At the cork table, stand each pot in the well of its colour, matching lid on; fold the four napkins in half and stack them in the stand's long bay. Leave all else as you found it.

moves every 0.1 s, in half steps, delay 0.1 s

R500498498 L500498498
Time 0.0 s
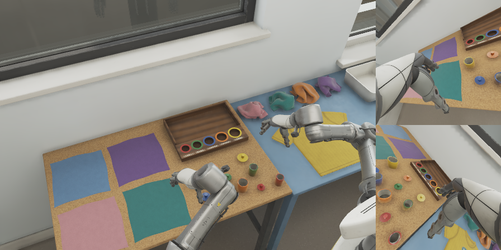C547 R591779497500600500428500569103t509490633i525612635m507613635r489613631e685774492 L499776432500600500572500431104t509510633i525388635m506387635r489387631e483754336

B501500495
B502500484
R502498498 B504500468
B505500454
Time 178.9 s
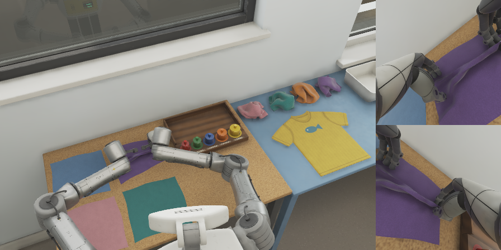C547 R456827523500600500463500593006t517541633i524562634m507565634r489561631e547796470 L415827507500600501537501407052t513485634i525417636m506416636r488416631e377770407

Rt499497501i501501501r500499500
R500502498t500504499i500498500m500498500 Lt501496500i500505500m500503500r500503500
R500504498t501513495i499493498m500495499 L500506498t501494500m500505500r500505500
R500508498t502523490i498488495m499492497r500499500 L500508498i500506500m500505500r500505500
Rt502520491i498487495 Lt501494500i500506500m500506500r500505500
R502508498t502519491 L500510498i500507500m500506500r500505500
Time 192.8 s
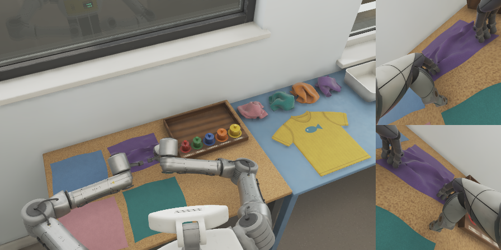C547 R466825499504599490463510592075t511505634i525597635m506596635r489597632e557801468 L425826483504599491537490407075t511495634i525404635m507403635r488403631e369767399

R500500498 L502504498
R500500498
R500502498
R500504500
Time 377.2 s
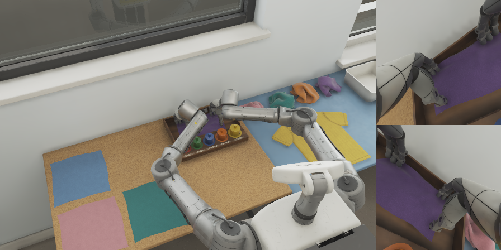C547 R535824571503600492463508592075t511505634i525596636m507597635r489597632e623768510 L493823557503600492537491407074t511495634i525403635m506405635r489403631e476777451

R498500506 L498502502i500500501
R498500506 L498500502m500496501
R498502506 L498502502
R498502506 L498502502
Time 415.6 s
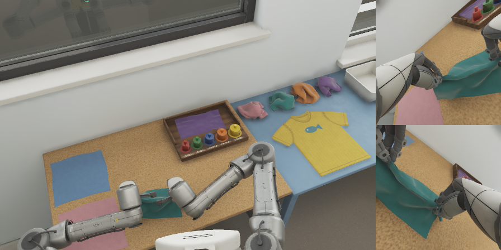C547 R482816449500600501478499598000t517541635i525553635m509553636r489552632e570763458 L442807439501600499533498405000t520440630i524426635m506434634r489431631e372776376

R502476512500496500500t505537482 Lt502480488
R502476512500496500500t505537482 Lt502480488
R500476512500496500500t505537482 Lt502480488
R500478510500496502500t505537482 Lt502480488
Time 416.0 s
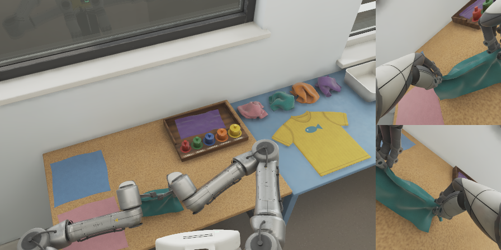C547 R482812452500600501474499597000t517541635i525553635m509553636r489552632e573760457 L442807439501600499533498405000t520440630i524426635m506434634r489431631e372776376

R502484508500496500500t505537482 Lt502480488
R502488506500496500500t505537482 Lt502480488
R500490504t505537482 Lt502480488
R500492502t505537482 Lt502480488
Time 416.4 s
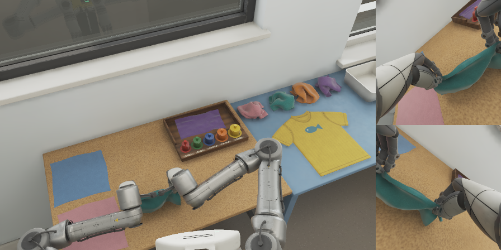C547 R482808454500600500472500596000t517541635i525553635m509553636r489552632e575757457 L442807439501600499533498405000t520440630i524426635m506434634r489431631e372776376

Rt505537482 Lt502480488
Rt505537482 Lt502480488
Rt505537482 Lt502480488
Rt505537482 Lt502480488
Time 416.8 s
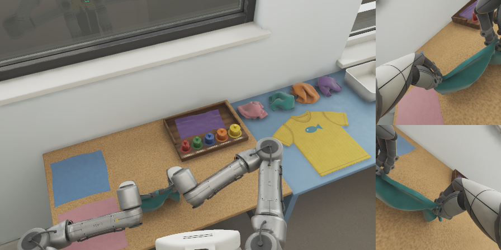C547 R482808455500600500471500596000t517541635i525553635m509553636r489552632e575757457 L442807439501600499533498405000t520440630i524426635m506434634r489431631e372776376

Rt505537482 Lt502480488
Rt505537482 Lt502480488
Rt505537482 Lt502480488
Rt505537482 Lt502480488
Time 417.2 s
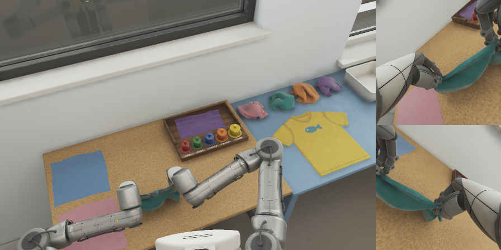C547 R482808455500600500471500596000t517541635i525553635m509553636r489552632e575757457 L442807439501600499533498405000t520440630i524426635m506434634r489431631e372776376

Rt505537482 Lt502480488
Rt505537482 Lt502480488
Rt505537482 Lt502480488
Rt505537482 Lt502480488
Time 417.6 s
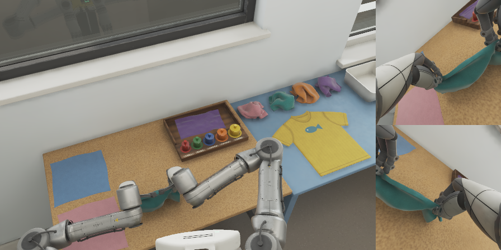C547 R482808455500600500471500596000t517541635i525553635m509553636r489552632e575757457 L442807439501600499533498405000t520440630i524426635m506434634r489431631e372776376

Rt505537482 Lt502480488
Rt505537482 Lt502480488
Rt505537482 Lt502480488
R500494498t505537482 L500494498t502480488
R500488500t505537482 L500490498t502480488
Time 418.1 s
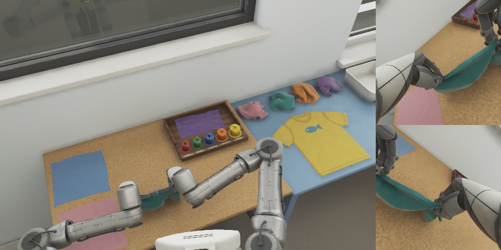C547 R482808455500600500471500596000t517541635i525553635m509553636r489552632e575757457 L442807439501600499533498405000t520440630i524426635m506434634r489431631e372776376

R500482500500498500500t505537482e500482498 L502482498t502480488
R500476500t505537482 L502476498t502480488
R500468502500498500500t505537482 L500468498t502480488
R498462504t505537482 L500462498502498502500t502480488
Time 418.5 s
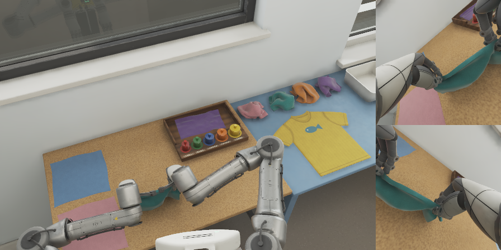C547 R482804455500600500471500596000t517541635i525553635m509553636r489552632e576753457 L442804439501600499533498405000t520440630i524426635m506434634r489431631e372774377

R496454506500498500500t505537482 L500456500t502480488e498456506
R496450508500496500500t505537482 L500452502t502480488e496436504
R496448512t505537482 L498448506t502480488e496444500
R494448518500498500500t505537482 L496446510t502480488e500458504
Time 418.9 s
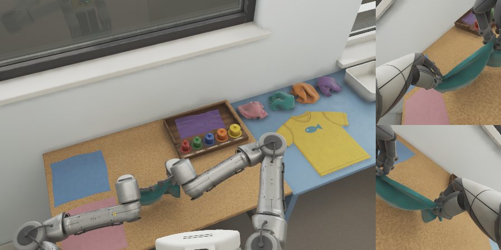C547 R481795457500600500469500595000t517541635i525553635m509553636r489552632e576748456 L442795440500600500533500406000t520440630i524426635m506434634r489431631e371764378

R489448524500496500500t505537482 L492450516502498500500t502480488
R489456528t505537482 L491454522t502480488
R487454532500498500500t505537482 L489454528500498500500t502480488
R487460534500498500500t505537482 L489458530t502480488
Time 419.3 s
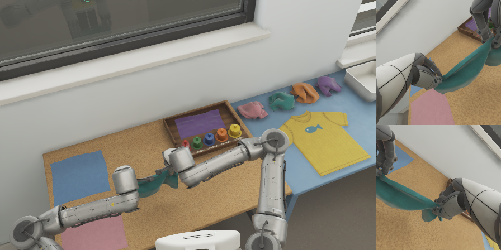C547 R479785462500600500467500594000t517541635i525553635m509553636r489552632e576742455 L440785444500600500534500406000t520440630i524426635m506434634r489431631e372757379

R485464536502496500500t505537482 L487464534t502480488
R483470538t505537482 L485470536502498500500t502480488
R481478542t505537482 L483478540t502480488
R481484546t505537482 L483484542t502480488
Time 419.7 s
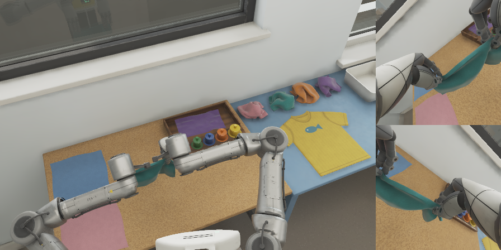C547 R476777470501600500465501594000t517541635i525553635m509553636r489552632e574739455 L437777451500600499535499406000t520440630i524426635m506434634r489431631e374752381

R481488548t505537482e482498502 L481490546t502480488
R481492548500498502500t505537482 L479494549t502480488
R479496551t505537482 L479496549t502480488
R479498551t505537482 L481498548t502480488
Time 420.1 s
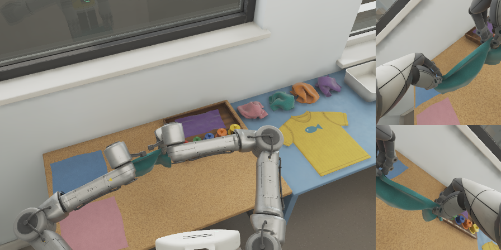C547 R471775481500600499464501593000t517541635i525553635m509553636r489552632e570738455 L433775462500600500536499407000t520440630i524426635m506434634r489431631e376752383

R479498551t505537482 L481498548502498500500t502480488
R481498550t505537482 L479496547t502480488
R481498548t505537482 L481496546t502480488
R481498546502498500500t505537482 L483496544t502480488e516492516
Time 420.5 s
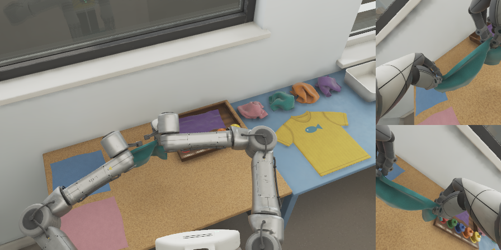C547 R467775493500600499464501593000t517541635i525553635m509553636r489552632e564739456 L428775473500600499536499407000t520440630i524426635m506434634r489431631e379752387

R483498540t505537482 L485498540t502480488e516494516
R487498534t505537482 L487498532t502480488
R489498526t505537482 L489498524t502480488
R491498522t505537482 L490496520502498502500t502480488
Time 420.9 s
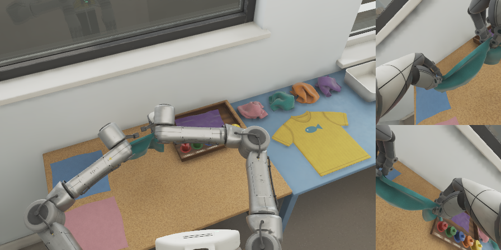C547 R463774502501600499463501593000t517541635i525553635m509553636r489552632e558740457 L425774482500600499536499407000t520440630i524426635m506434634r489431631e382751390

R494496514t505537482 L494496514t502480488
R496496508502500502500t505537482 L498498508t502480488
Rt505537482 L500498502t502480488
Rt505537482 Lt502480488
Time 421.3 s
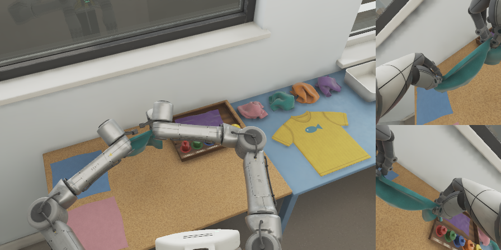C547 R461774507500600499463501593000t517541635i525553635m509553636r489552632e556741457 L423774486500600500537500407000t520440630i524426635m506434634r489431631e384750391

Rt505537482 L500498498t502480488
Rt505537482 Lt502480488
Rt505537482 Lt502480488
Rt505537482 Lt502480488
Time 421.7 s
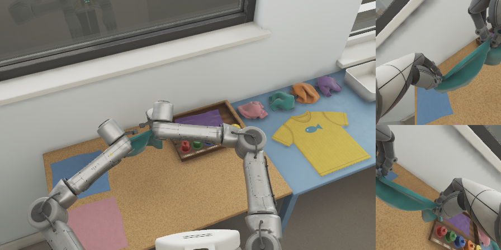C547 R461774507500600500463500593000t517541635i525553635m509553636r489552632e556741457 L423774486500600500537500407000t520440630i524426635m506434634r489431631e384750391

Rt505537482 Lt502480488
R502498498t505537482 Lt502480488
Rt505537482 Lt502480488
Rt505537482 Lt502480488 B501495500
Rt505537482 Lt502480488 B503486500
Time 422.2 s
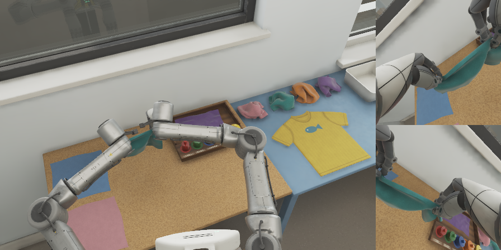C547 R461774507500600500463500593000t517541635i525553635m509553636r489552632e556741457 L423774486500600500537500407000t520440630i524426635m506434634r489431631e384750391

Rt505537482 Lt502480488 B505476500
Rt505537482 Lt502480488 B507466499
Rt505537482 Lt502480488 B509457499
Rt505537482 Lt502480488 B510450499
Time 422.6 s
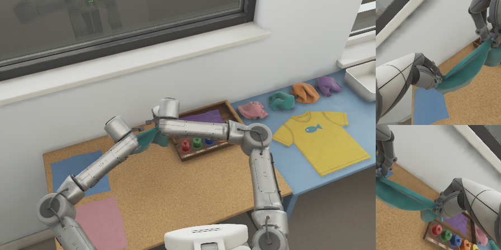C547 R469774512500600500463500593000t517541635i525553635m509553636r489552632e564741462 L431774492500600500537500407000t520440630i524426635m506434634r489431631e393750397

Rt505537482 Lt502480488 B511444499
Rt505537482 Lt502480488 B512439499
R502498498t505537482 Lt502480488 B513435500
Rt505537482 Lt502480488 B514433499
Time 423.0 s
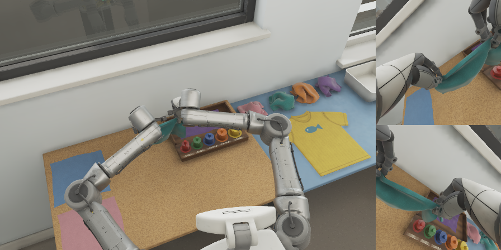C547 R490774525500600500463500593000t517541635i525553635m509553636r489552632e585741475 L452774505500600500537500407000t520440630i524426635m506434634r489431631e413750410

Rt505537482 Lt502480488 B514432499
Rt505537482 Lt502480488 B513434499
Rt505537482 Lt502480488 B512438499
Rt505537482 Lt502480488 B512442499
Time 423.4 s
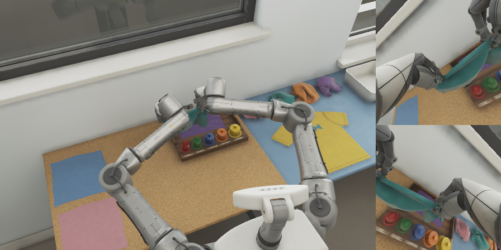C547 R516775542500600500463500593000t517541635i525553635m509553636r489552632e610741491 L478774521500600500537500407000t520440630i524426635m506434634r489431631e438750426

Rt505537482 Lt502480488 B511448499
Rt505537482 Lt502480488 B509455499
Rt505537482 Lt502480488 B507463499
Rt505537482 L496498494500500498500t502480488 B506472500
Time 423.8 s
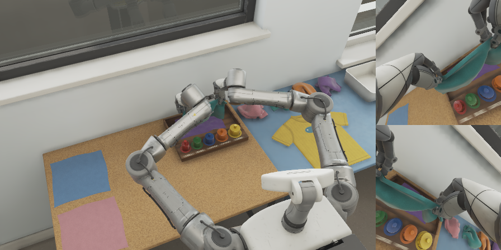C547 R537775554500600500464500593000t517541635i525553635m509553636r489552632e630741503 L498774534499600500536500407000t520440630i524426635m506434634r489431631e458750439

Rt505537482 Lt502480488 B504482500
Rt505537482 Lt502480488
Rt505537482 Lt502480488
Rt505537482 Lt502480488
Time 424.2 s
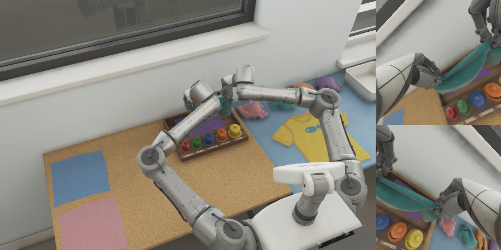C547 R544774559500600500464500593000t517541635i525553635m509553636r489552632e637741508 L506774539500600500536500407000t520440630i524426635m506434634r489431631e465751444

Rt505537482 Lt502480488
Rt505537482 L504498500t502480488
Rt505537482 Lt502480488
Rt505537482 Lt502480488
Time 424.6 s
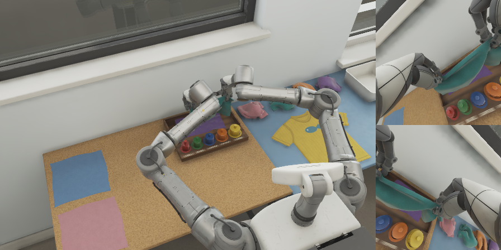C547 R543774559500600500464500593000t517541635i525553635m509553636r489552632e638741508 L505774539500600500536500407000t520440630i524426635m506434634r489431631e465750444

Rt505537482 Lt502480488
Rt505537482 Lt502480488
Rt505537482 Lt502480488
Rt505537482 Lt502480488
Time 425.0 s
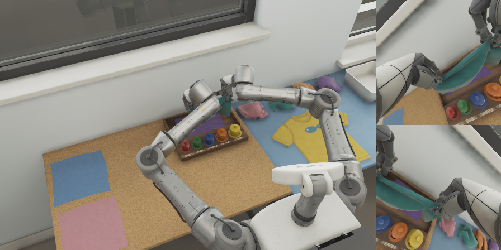C547 R543774559500600500464500593000t517541635i525553635m509553636r489552632e638741508 L505774539500600500536500407000t520440630i524426635m506434634r489431631e465750444

Rt505537482 Lt502480488
Rt505537482 Lt502480488
Rt505537482 Lt502480488
Rt505537482 Lt502480488
Rt505537482 Lt502480488
R500500496t505537482 L500500496t502480488
R500504496t505537482 L500504496t502480488
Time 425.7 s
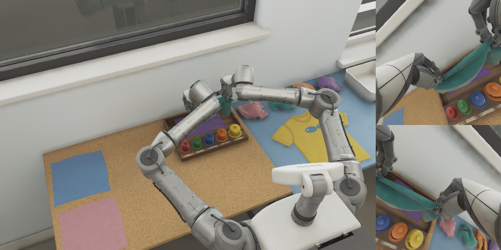C547 R543774559500600500464500593000t517541635i525553635m509553636r489552632e637741508 L505774539500600500536500407000t520440630i524426635m506434634r489431631e465750444

R500510496t505537482 L500510494t502480488
R500514494t505537482 L498514494t502480488
R498520492t505537482 L498518492t502480488
R496524490t505537482 L498524490t502480488
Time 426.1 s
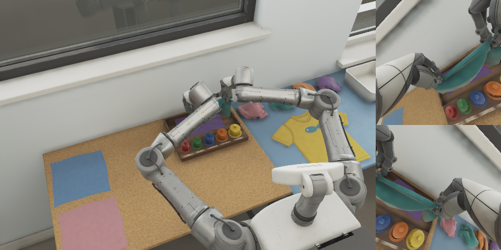C547 R543777558500600500464500593000t517541635i525553635m509553636r489552632e638742508 L505776538500600500536500407000t520440630i524426635m506434634r489431631e464752443

R496526490500498500500t505537482 L496526488t502480488
R496526490t505537482 L496526488500498500500t502480488
R498528490t505537482 L498528488t502480488
R498528490t505537482 L496528490t502480488
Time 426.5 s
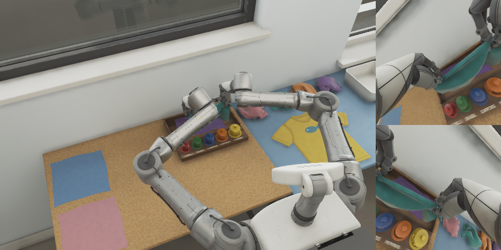C547 R542782556500600500463500593000t517541635i525553635m509553636r489552632e638745509 L504782536500600500537500407000t520440630i524426635m506434634r489431631e462756442

R498526490t505537482 L498528492t502480488
R498528492t505537482 L498528492t502480488
R500530494t505537482 L500528494t502480488
R500528494t505537482 L500528496t502480488
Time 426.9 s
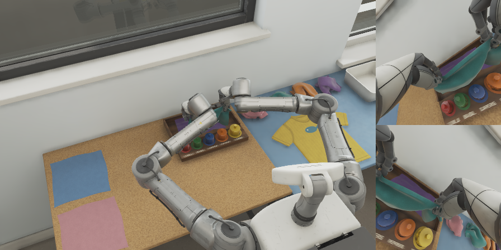C547 R541789555500600500463500593000t517541635i525553635m509553636r489552632e638749509 L503789535500600500537500407000t520440630i524426635m506434634r489431631e461760440

R500528494t505537482 L502530496t502480488
R502528496t505537482e500512500 L502528498t502480488
R502528498t505537482 L498528502t502480488e502512502
R500526502t505537482 L496526508t502480488
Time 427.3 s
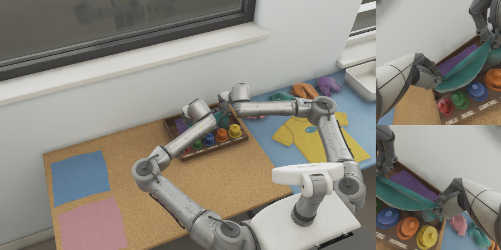C547 R541796554500600500463500593000t517541635i525553635m509553636r489552632e639752509 L503795534500600500537500407000t520440630i524426635m506434634r489431631e460764440

R498526506t505537482 L494520512t502480488
R496526508t505537482 L494524516t502480488
R494522514t505537482 L492518520t502480488
R492520518t505537482 L493514522t502480488
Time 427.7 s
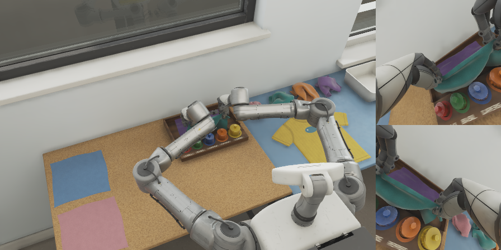C547 R541802556500600500463500593000t517541635i525553635m509553636r489552632e638755510 L502801537500600500537499407000t520440630i524426635m506434634r489431631e461766440

R492516520t505537482 L491512522t502480488
R492514520t505537482 L490514520t502480488
R491514522t505537482 L490516520t502480488
R491514522t505537482 L491516522t502480488
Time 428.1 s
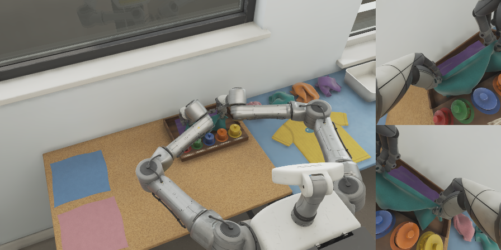C547 R539806560500600499463501593000t517541635i525553635m509553636r489552632e635758510 L500805542500600499537499407000t520440630i524426635m506434634r489431631e463768442

R492514520t505537482 L491514522t502480488
R492516520t505537482 L493514522t502480488
R493516522t505537482 L492514520t502480488
R491514522t505537482 L492516520t502480488
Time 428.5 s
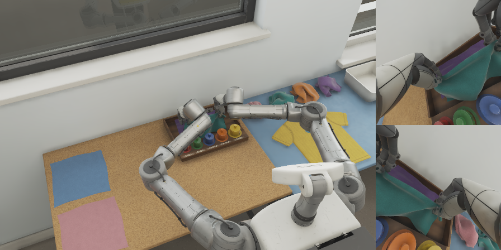C547 R537810566500600499463501593000t517541635i525553635m509553636r489552632e631760509 L498808548500600499537499407000t520440630i524426635m506434634r489431631e466769444

R491514522t505537482 L490516520t502480488
R492516520t505537482 L491516522t502480488
R492516520t505537482 L490516520t502480488
R492514520t505537482 L492516520t502480488
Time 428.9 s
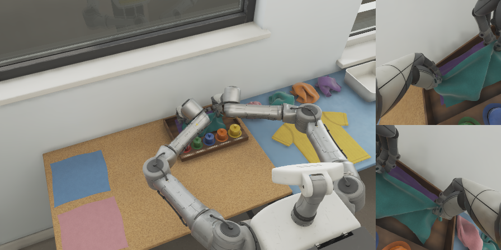C547 R535813571500600499463501593000t517541635i525553635m509553636r489552632e626763509 L495812553500600499537499407000t520440630i524426635m506434634r489431631e469771447

R492514520t505537482 L492516520t502480488
R493514522t505537482 L492516520t502480488
R490514520t505537482 L492516518t502480488
R492512518t505537482 L492514516t502480488
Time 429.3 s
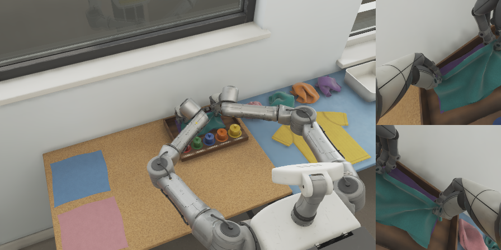C547 R532818577500600499463501593000t517541635i525553635m509553636r489552632e619766508 L493817559500600499537499407000t520440630i524426635m506434634r489431631e474773450

R494510514t505537482 L494512514t502480488
R496506512t505537482 L494508512t502480488
R496504508t505537482 L498506508t502480488
R498502504t505537482 L500504504t502480488
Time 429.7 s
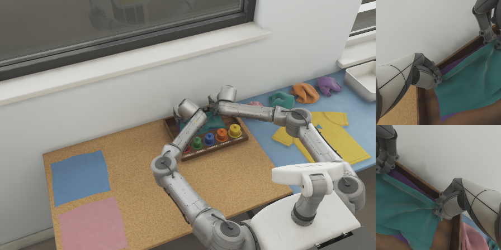C547 R531820580500600499463501593000t517541635i525553635m509553636r489552632e616767507 L492820562500600500537499407000t520440630i524426635m506434634r489431631e476774451

Rt505537482 Lt502480488e508496506
Rt505537482 Lt502480488
Rt505537482 Lt502480488
Rt505537482 Lt502480488
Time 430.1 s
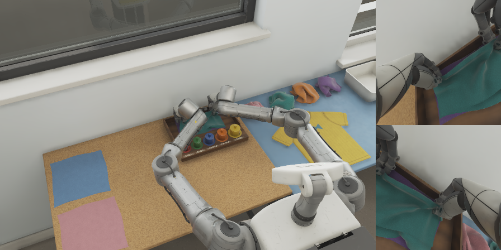C547 R531821581500600500463500593000t517541635i525553635m509553636r489552632e615767507 L492820563500600500537500407000t520440630i524426635m506434634r489431631e477773452

Rt505537482 Lt502480488
Rt505537482 Lt502480488
Rt505537482 Lt502480488
Rt505537482 Lt502480488
Rt505537482 Lt502480488
Rt505537482 Lt502480488
Rt505537482 Lt502480488
Rt505537482 Lt502480488
Rt505537482 Lt502480488
Rt505537482 Lt502480488
Rt505537482 Lt502480488
Rt505537482 Lt502480488
R502496496t505537482 L500496496t502480488
R504494494t505537482 L502494496t502480488
R504490492t505537482 L504488494t502480488
R506488490t505537482 L504484490t502480488
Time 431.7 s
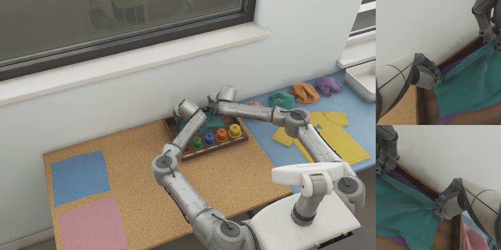C547 R531820580500600500463500593000t517541635i525553635m509553636r489552632e616767507 L492820562500600500537500407000t520440630i524426635m506434634r489431631e477773452

R506484488t505537482 L504480488t502480488
R506480486t505537482 L506476484t502480488
R508476484t505537482e508488502 L506470482t502480488
R510476482t505537482e510482504 L508470482t502480488
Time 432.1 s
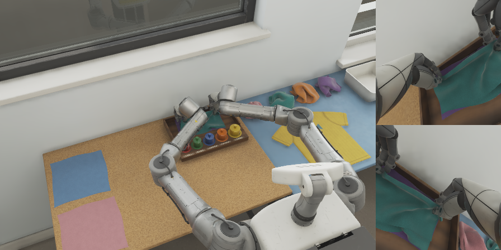C547 R532817578500600500463500593000t517541635i525553635m509553636r489552632e618766507 L493816560500600500537500407000t520440630i524426635m506434634r489431631e474772451

R510478480t505537482 L510472480t502480488
R508478480t505537482 L507474478t502480488
R508476480t505537482 L507472478t502480488
R509478478t505537482 L509474476t502480488
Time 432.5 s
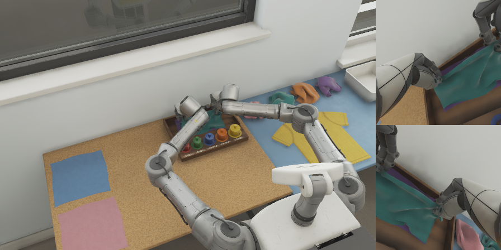C547 R533812574500600500463500593000t517541635i525553635m509553636r489552632e623762508 L494810556500600500537500407000t520440630i524426635m506434634r489431631e471769448

R509480478t505537482 L509476474t502480488
R509480478t505537482 L511478474t502480488
R509480478t505537482 L511482472t502480488
R509482478t505537482 L511484472t502480488
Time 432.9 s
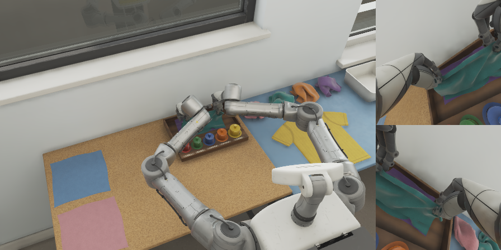C547 R535808570500600500463500593000t517541635i525553635m509553636r489552632e627760509 L496805551500600500537500407000t520440630i524426635m506434634r489431631e468768446

R509484476t505537482 L513486470t502480488
R511486476t505537482 L513488470t502480488e490490492
R511488476t505537482 L513490470t502480488e490490492
R509490474500498500500t505537482 L513490470t502480488e492496494
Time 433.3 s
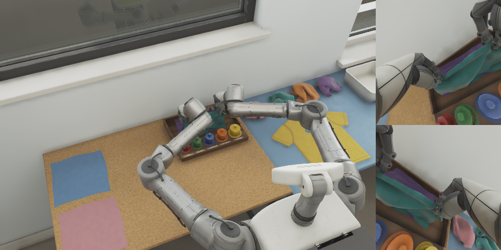C547 R537805565500600500463500593000t517541635i525553635m509553636r489552632e631758509 L499803544500600500537500407000t520440630i524426635m506434634r489431631e464767443

R509492478t505537482 L509492472t502480488e492502492
R508490482t505537482 L509492478t502480488
R506492486t505537482 L508494484t502480488
R504494490t505537482 L506496488t502480488
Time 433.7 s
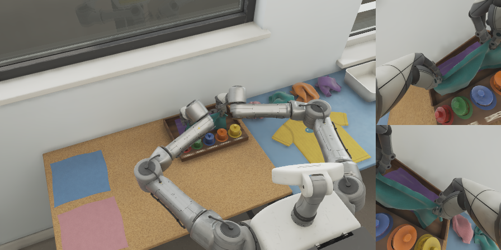C547 R539804561500600500462500593000t517541635i525553635m509553636r489552632e635757510 L501801539500600500537500407000t520440630i524426635m506434634r489431631e462766441

R504496492t505537482 L502496492t502480488
Rt505537482 Lt502480488
Rt505537482 Lt502480488
Rt505537482 Lt502480488
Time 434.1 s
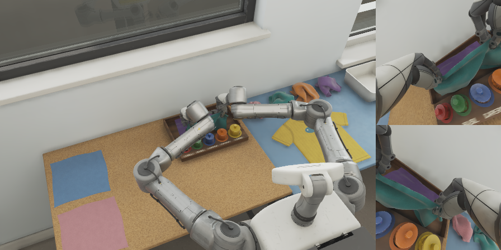C547 R539803560500600500462500593000t517541635i525553635m509553636r489552632e635757510 L501801538500600500537500407000t520440630i524426635m506434634r489431631e461766440

Rt505537482 L502498498t502480488
Rt505537482 Lt502480488
Rt505537482 Lt502480488
Rt505537482 Lt502480488
